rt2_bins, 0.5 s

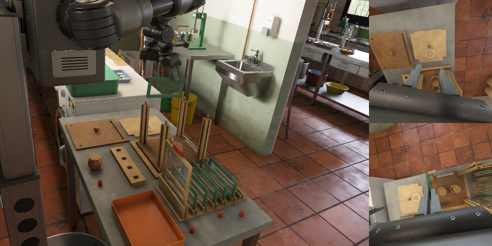R 554 70 345, 38 -3 -92, -7 -100 0, 5. L 530 253 306, 0 0 -100, 90 -43 0, 45. Base. Camera -183 -975 762, 56 70 -45, 81 -57 12

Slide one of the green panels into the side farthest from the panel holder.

0 127 129 130 126 115 128 255 128 128 128 128 128 128 151 128 128 128
